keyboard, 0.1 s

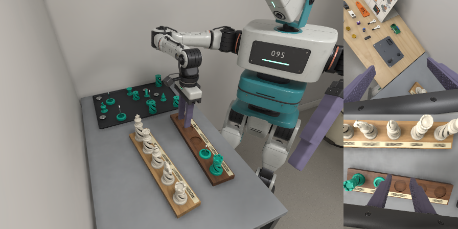R 42 533 638, -6 100 -3, -38 0 92, 45. L 256 286 199, -42 82 -38, -91 -40 14, 128. Camera 1506, -1 62 79, 100 1 0

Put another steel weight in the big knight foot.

R> a21 r1 w11 j1
